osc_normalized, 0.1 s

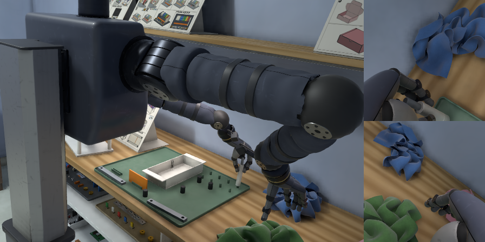R 359 -403 151, 0 0 -100, 98 -19 0, 96, tips 15 -12 123, 21 106 124, 4 106 125, -13 107 122, -28 104 102. L 624 -134 88, 0 0 -100, -83 55 0, 9, tips 16 -36 124, 24 -60 125, 5 -59 125, -10 -40 59, -21 -39 53. Base. Camera -450 -694 653, 74 60 -31, 65 -76 8

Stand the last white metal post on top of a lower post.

[0.000, 0.000, 0.000, 0.000, 0.000, 0.000, -1.00, 0.000, 0.000, 0.000, 0.000, 0.000, 0.000, 0.000, 0.000, 0.000, 0.000, 0.000, 0.000, 0.000, 0.000, 0.000, -0.024, 0.090, 0.075, -0.001, -0.003, 0.043, 1.00, 0.000, 0.000, 0.000, 0.000, 0.000, 0.000, 0.000, 0.000, 0.000, 0.000, 0.000, 0.000, 0.000, 0.000, 0.000, 0.000, 0.000, 0.000]
